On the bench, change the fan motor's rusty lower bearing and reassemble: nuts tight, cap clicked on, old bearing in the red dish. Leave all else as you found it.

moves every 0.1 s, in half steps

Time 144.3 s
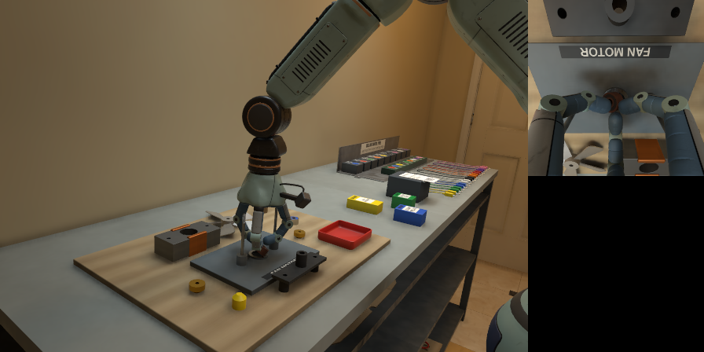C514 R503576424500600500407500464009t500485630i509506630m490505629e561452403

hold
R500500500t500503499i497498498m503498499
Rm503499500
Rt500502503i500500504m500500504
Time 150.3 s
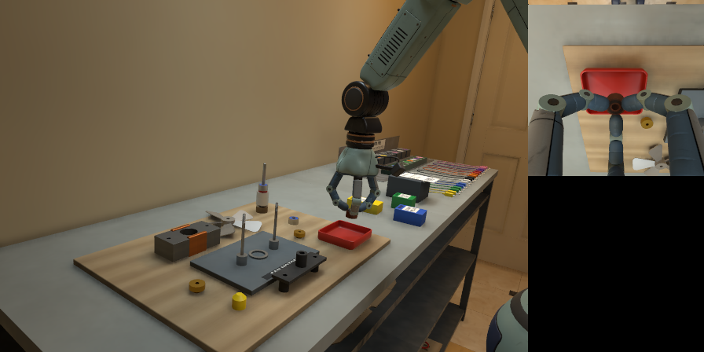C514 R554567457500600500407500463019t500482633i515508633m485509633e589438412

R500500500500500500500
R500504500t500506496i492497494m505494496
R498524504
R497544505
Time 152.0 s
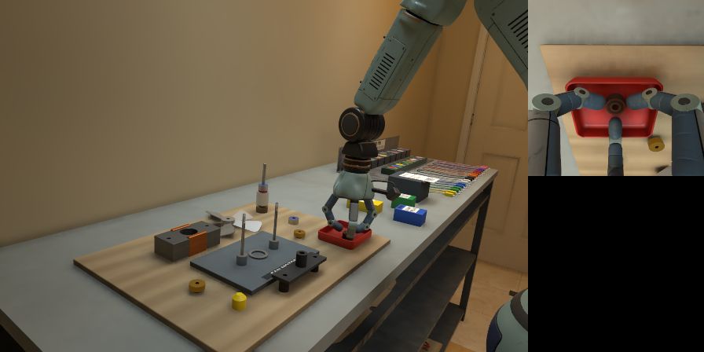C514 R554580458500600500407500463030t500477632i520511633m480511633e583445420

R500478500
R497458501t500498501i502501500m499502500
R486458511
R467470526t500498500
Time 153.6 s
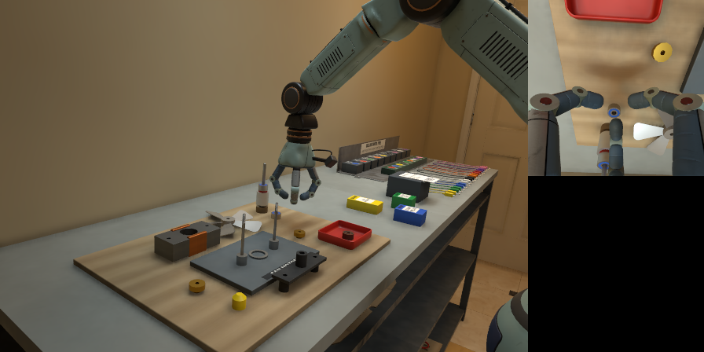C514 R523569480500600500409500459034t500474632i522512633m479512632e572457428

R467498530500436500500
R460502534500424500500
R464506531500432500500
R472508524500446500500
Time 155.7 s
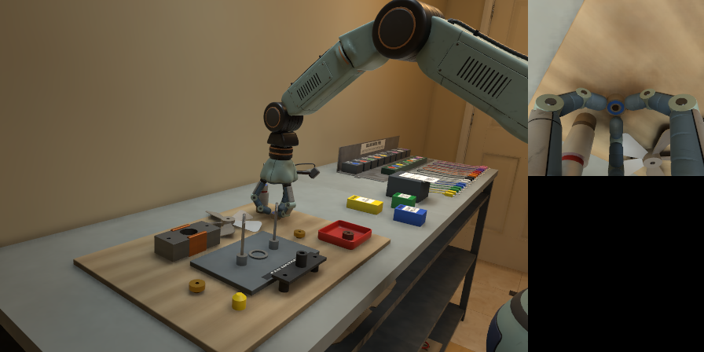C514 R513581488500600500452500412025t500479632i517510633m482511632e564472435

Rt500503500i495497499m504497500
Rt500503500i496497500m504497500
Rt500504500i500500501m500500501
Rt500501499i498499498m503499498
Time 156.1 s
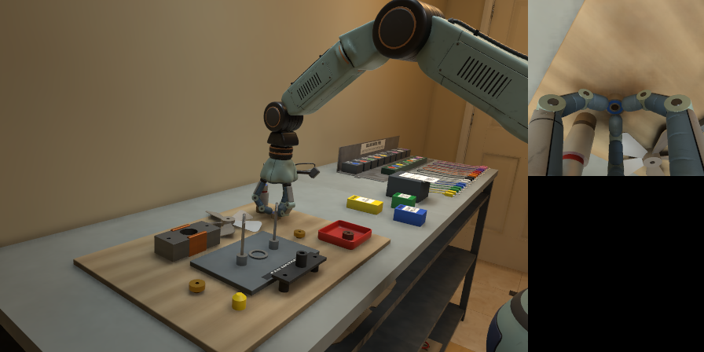C514 R513581488500600500452500412020t500481633i515508633m484509633e564472435

Rt500503497i495497496m506497496
Rt500504496i492495494m508495494
Ri492496495
R500496500m508496495
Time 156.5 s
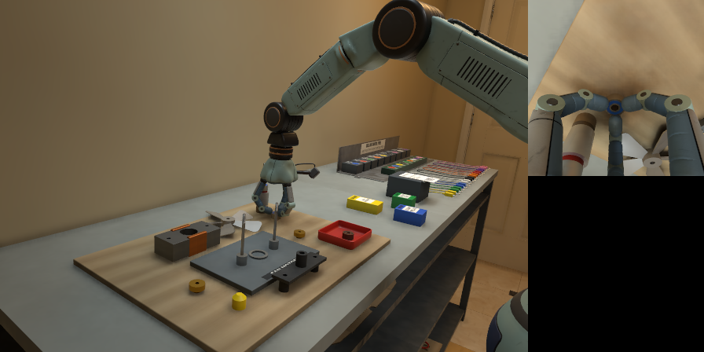C514 R513581488500600500452500412020t500481632i514508632m484508633e564472435

R500490500
R500482500
R500478500
R500484500
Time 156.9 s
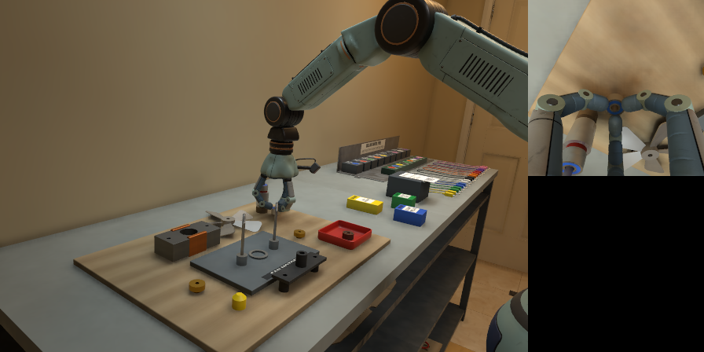C514 R513578488500600500452500412020t500481632i514508632m484508633e565470434

hold
hold
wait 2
R500468500499506502500
R499434497499510502500
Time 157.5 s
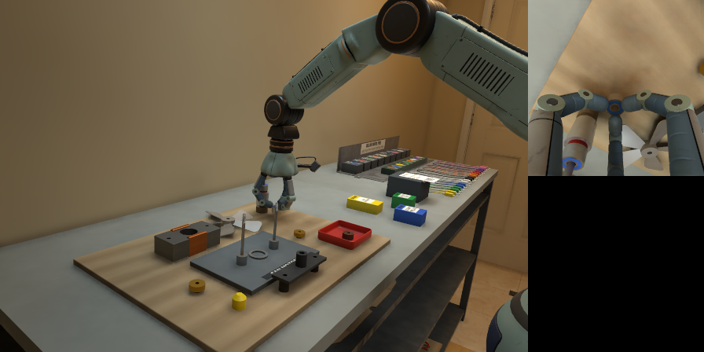C514 R513575488499600500451500413020t500481632i514508632m484508633e566469433

R499406488500514500500
R497398480499518497500
R495390470498520499500
R494392459500518500500
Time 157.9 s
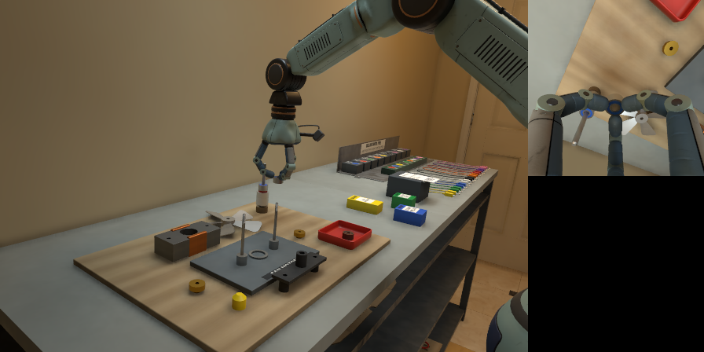C514 R512554484499600500440500420020t500481632i514508632m484508633e570459427

R490400445500518500500
R487410433498518499500
R483426418498518499500
R482444408498518499500i493496495m509497494
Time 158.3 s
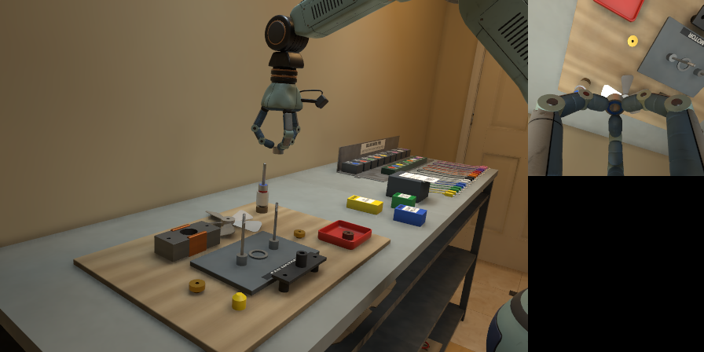C514 R510534470499600500430500429020t500481632i514508632m484508633e574447416

R480466398500518500500
R480490393500518500500
R480516393498518499500
R481540401498518499500
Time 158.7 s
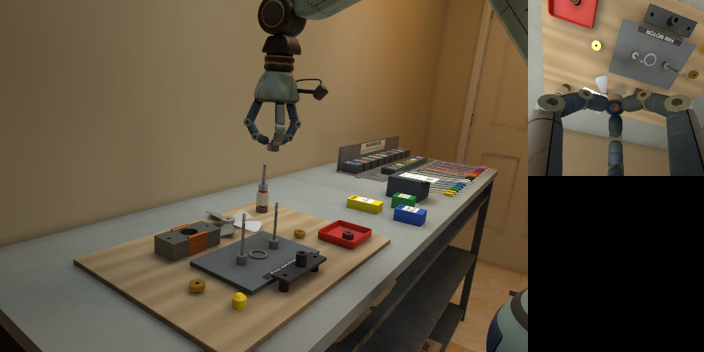C514 R506531447500600500421500439020t500481632i514508632m484509633e577441405

R482562412498518499500
R484580425497516501500
R488594440497516501500
R490600453500518500500
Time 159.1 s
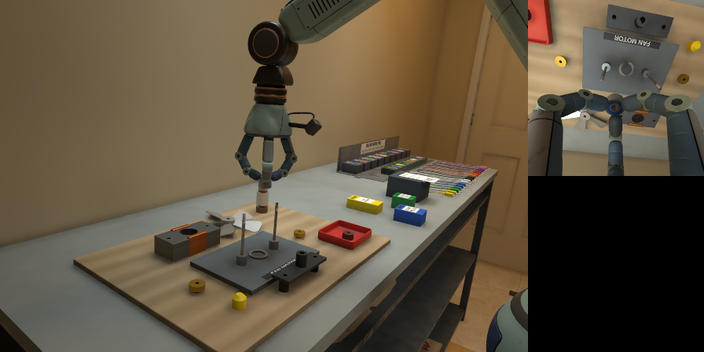C514 R503545431500600500414500449020t500481632i514508632m484509633e573442401

R492606467500518500500
R496608478499518502500
R497592487499516502500
R498566495499510502500
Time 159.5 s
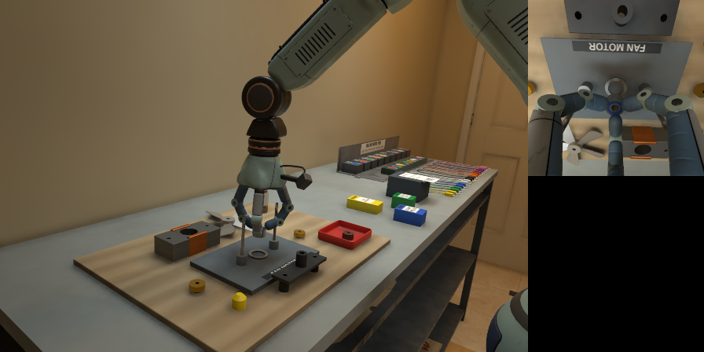C514 R502568424500600500408500461020t500481632i514508632m484509633e563449402

R501536498
R502512501500502500500
hold
hold
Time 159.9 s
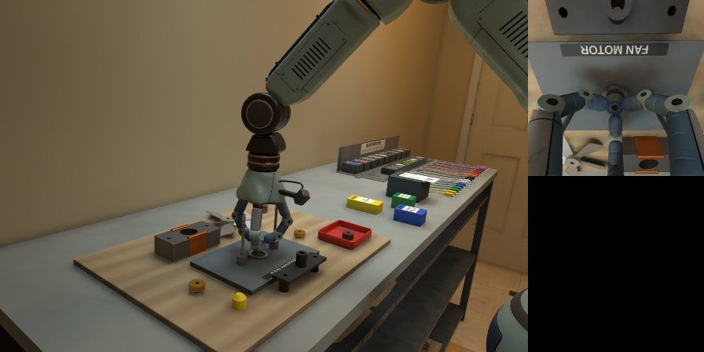C514 R502575424500600499407500464020t500481632i514508632m484509633e561452403

R501504498
R501512498
R500516500
R500516500
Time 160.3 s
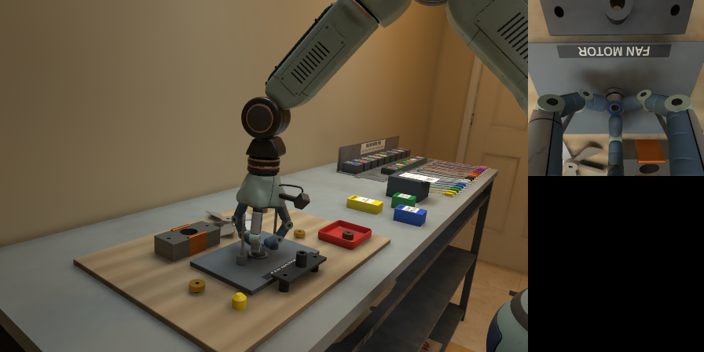C514 R502577424500600499407500464020t500481632i514508632m484509633e560453404

R500510500
R500504500t500504498m509498495
hold
hold
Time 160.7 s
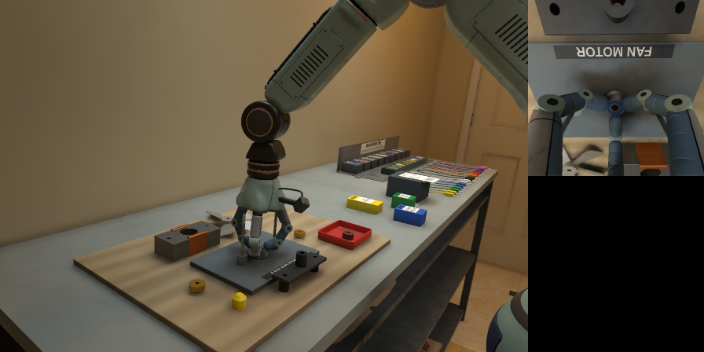C514 R502578424500600499407500464020t500481632i515508632m484509633e560453404

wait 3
R499502502
hold
R500502500
hold
Rt500503498i494497496m507498496
Rt500501500i498499499m502499499
Rt500499500i501501500m499501500
Rt500497500i503502500m497502500
Rt500494500i505503500m495503500
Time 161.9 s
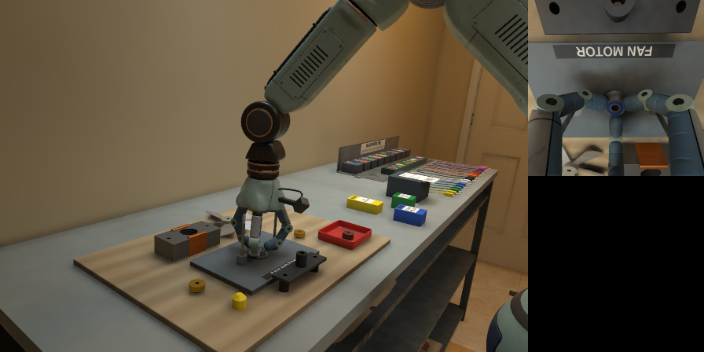C514 R502578424500600499407500464022t500480632i515509632m484509632e560453404

Rt500496500i505503500
hold
hold
Ri501501500
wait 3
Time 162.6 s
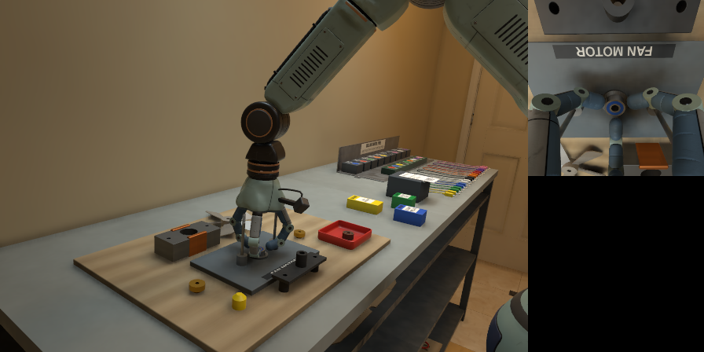C514 R502578424500600499407500464032t500476632i521512632m479512633e560454404

R500476500
R500448500
R500424500
R502416501
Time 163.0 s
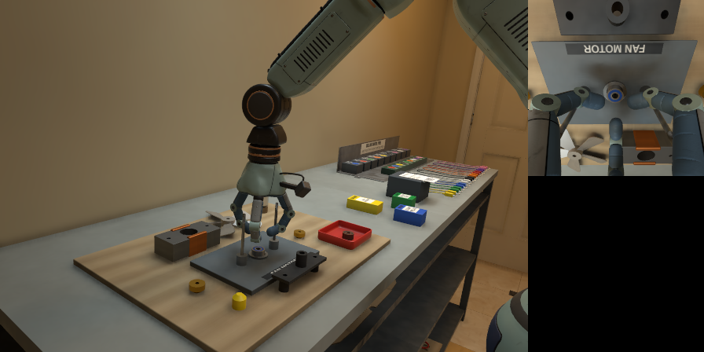C514 R502569424500600499407499464032t500476632i521512632m479512633e564449402

R502426501
R500446500
R498470499
hold
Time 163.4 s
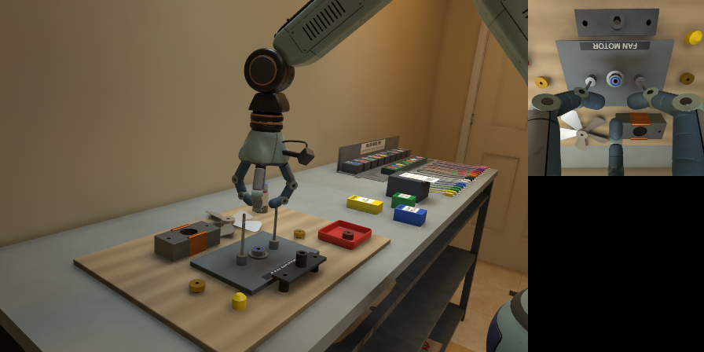C514 R502557424499600499407499464032t500476632i521512632m479512633e569444400

hold
hold
hold
Rt500493506i506504506m494504506
Rt500476514i521512514m479512514
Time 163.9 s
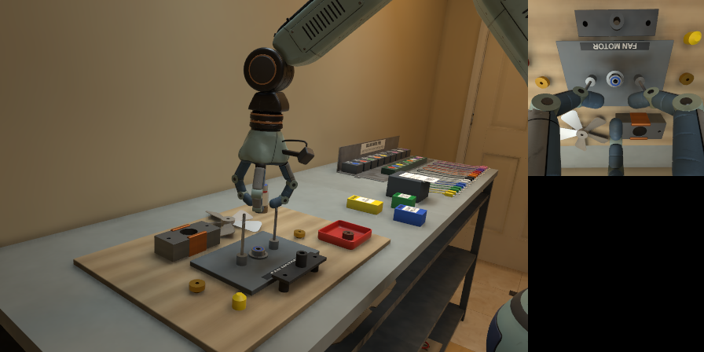C514 R502556424500600499407500464038t500473636i523514636m476514636e569444400

Rt500458515i535520515m466520515
Rt500454509i540523509m460523509
Rt500465501i532518501m468518501
Rt500481498i519511498m481511498
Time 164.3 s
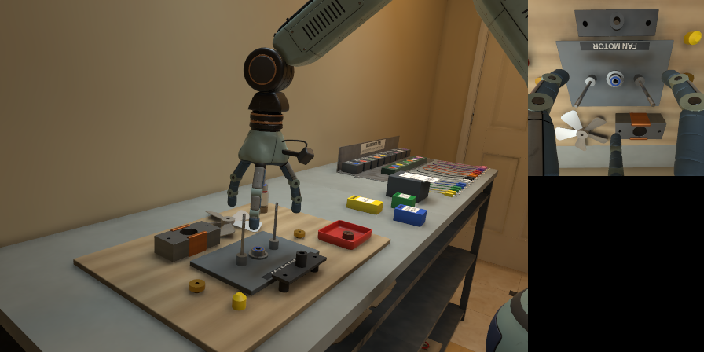C514 R502557424500600499407500464130t500426649i563536649m437536649e569444400

Rt500492498
Rm497502499
R499498502500502500500t500505500i495497500m505497500
R488488505500512500500t500516500i490494500m510494500
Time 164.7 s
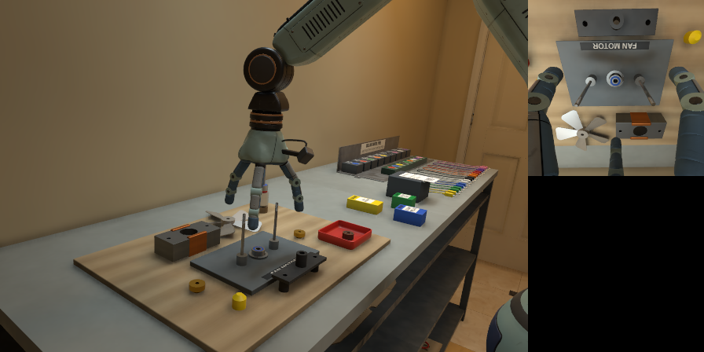C514 R502556424500600499406500466141t500422647i568539647m432539647e569444400

R471478508500526500500t500513500i490495500
R442486518500544500500t500509499i491495499m509495499
R415502526502560501500t500504499i493496499m507496499
R401520533502568501500t500504500i497498500m503498500
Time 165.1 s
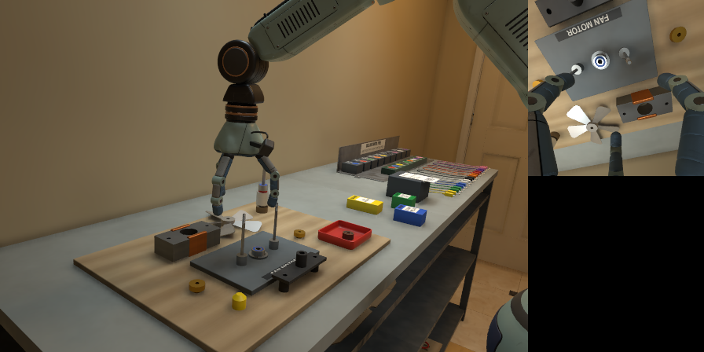C514 R488554428500600500400500501114t500435646i556533647m444532647e563450402

R395530534500574500500t500499500m501499500
R397538531500574500500t500499501i493496501m507496501
R405542528502568501500t500501500i498499500m502499500
R427542521502556501500i497498500m503498500
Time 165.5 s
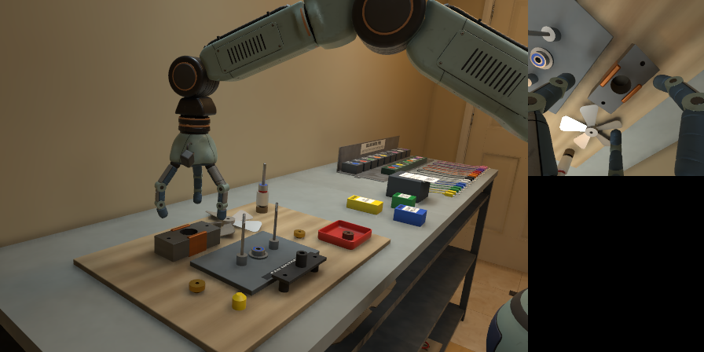C514 R467563435501600500414501551109t500435647i553531647m447530647e546471407

R455536513501538503500t500507500i493496500m507496500
R479520507501520503500t500501500i501501500m498501500
hold
hold
